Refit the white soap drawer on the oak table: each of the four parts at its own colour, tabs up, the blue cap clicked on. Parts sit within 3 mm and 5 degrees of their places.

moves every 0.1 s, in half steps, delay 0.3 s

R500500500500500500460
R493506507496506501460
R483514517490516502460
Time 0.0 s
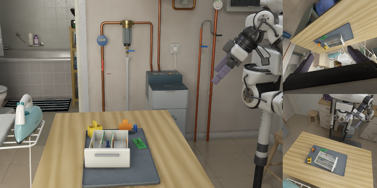C517 R562572529445580524473511404110e646591482

R471522530486526502460
R464526535482532503460
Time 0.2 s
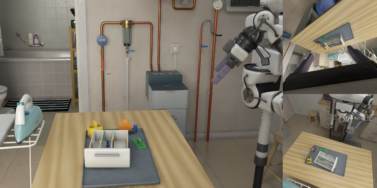C517 R562572529445580524473511404110e646591482

R462530539480534504460
R460530540478534504465
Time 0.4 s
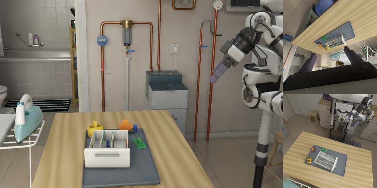C517 R560573530446580524469508405090e644591481

R460530540481534505500
R460530540481534505500
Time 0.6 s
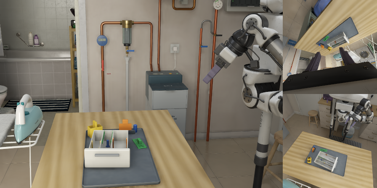C517 R556576535448582526456500410054e638591479

R462530539480534504500
R462530539478536504500
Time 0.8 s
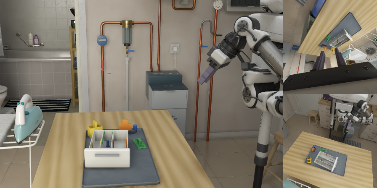C517 R552579539450583526445493417026e632591478

R460530538480536504500
R460530538480534504500
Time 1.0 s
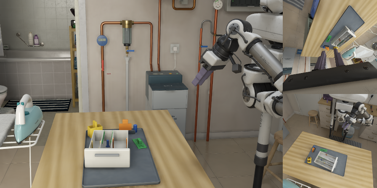C517 R548582543452584526436487424026e626591477

R460530538480534504500
R462530539479534506500
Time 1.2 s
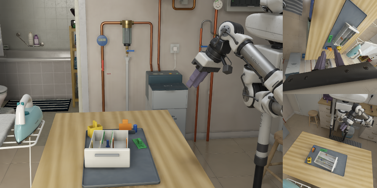C517 R544585547454585526427480434026e619590476

R462530539481534505500
R462528537481534505500
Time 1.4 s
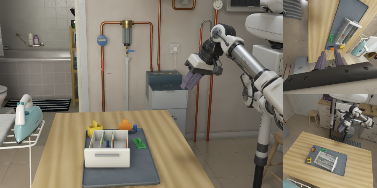C517 R540589551456586525420476445026e612589476

R460528538480536504500
R460530538478536504500
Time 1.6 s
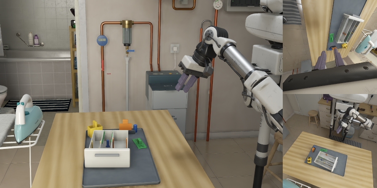C517 R536592555457587524415470457026e605589476

R460530540480534504500
R462530537481534505500
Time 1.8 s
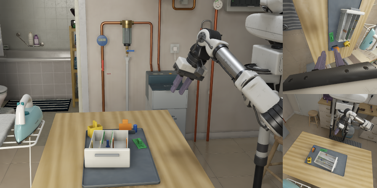C517 R533594558459588524411467467026e599588477

R460528538481534505500
R460530538481534505500
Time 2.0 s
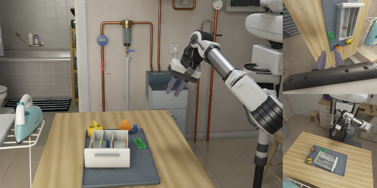C517 R528598562461590522408464485026e592587479

R460530538480534504500
R462530535478534504500
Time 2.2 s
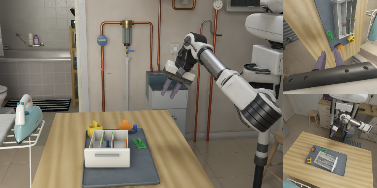C517 R524601566462590521408462498026e586586481

R460528536478534504500
R460528538481536505500
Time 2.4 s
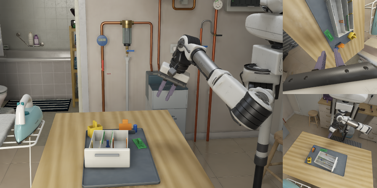C517 R520604570463591519409461512026e580585483

R460528538481536505500
R460530538480534504500
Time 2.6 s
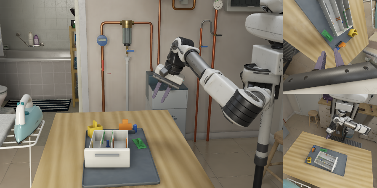C517 R516607574464592516412461526026e574584486

R460528538480534504500
R460528538481534505500
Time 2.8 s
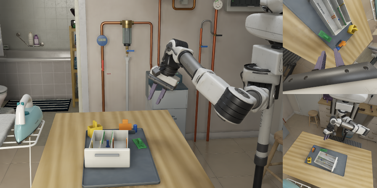C517 R512610578465592515417462540026e568583489

R460528538481534505500
R460530538479534506500
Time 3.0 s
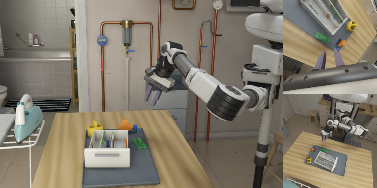C517 R508613582465593512422464552026e563583493

R460530538478536504500
R460528538480536504500
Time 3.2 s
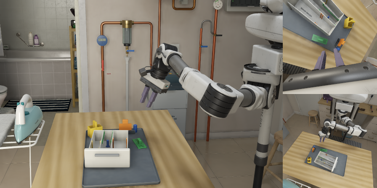C517 R504616585465593510430467563026e558582497

R460528536480534504500
R460530536481534505500
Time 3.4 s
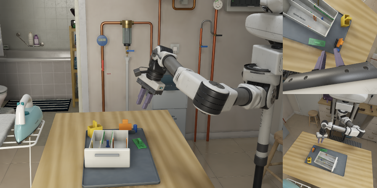C517 R500619589465593507439471574026e553581501

R460532536481534505500
R462534535481534505500
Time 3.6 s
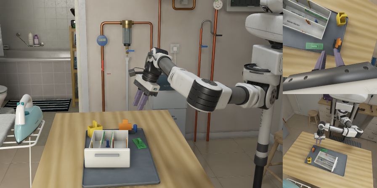C517 R496622593465593505449476583026e549580505

R463536533480534504500
R465540533480536504500
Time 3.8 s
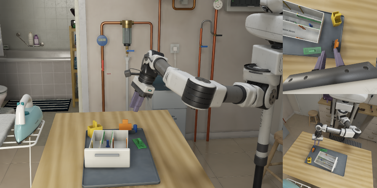C517 R493624596464593504457480588026e545580509

R470540526481532505500
R479540518485528505500
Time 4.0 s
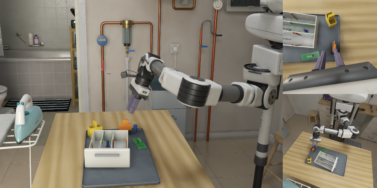C517 R488629600462593501472487595026e542580514

R490528510490518502500
R496514503494508501500e495510505
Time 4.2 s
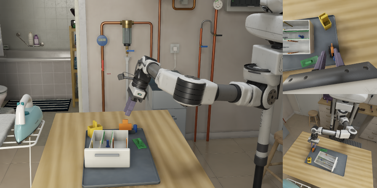C517 R485633604461592499484494599026e539580518

hold
hold
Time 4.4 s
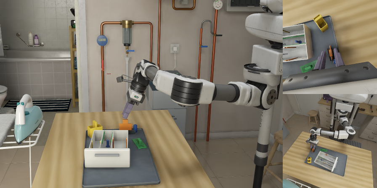C517 R483637605460592498493499600026e537581521

R500502500
R502510500
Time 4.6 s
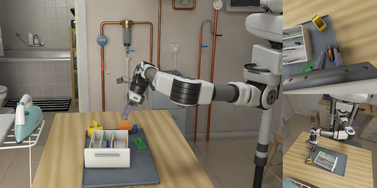C517 R483637605460591497495500600026e537582521

R504522499
R504528499
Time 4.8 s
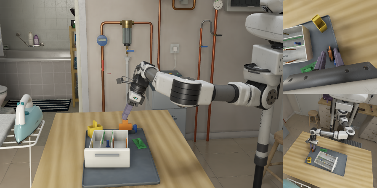C517 R483637605459591497495500600026e537582521

R502528500
R500516500
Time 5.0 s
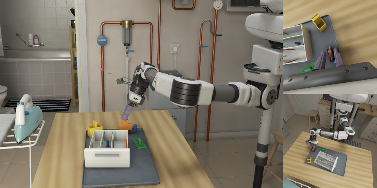C517 R483638605459591497494500600026e537583521

hold
hold
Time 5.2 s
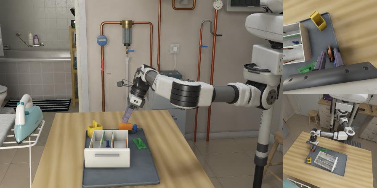C517 R483642605459591497494500600026e536584521

R500500500502500500481
hold
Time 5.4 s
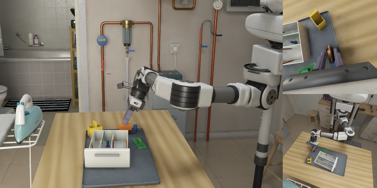C517 R483643605459591497495500600026e536585521

hold
hold
hold
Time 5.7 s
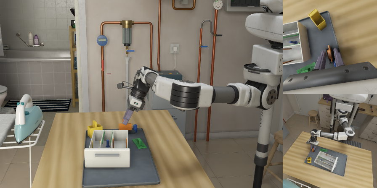C517 R483643605459591498495500600026e536585521

hold
R500498500500500500497
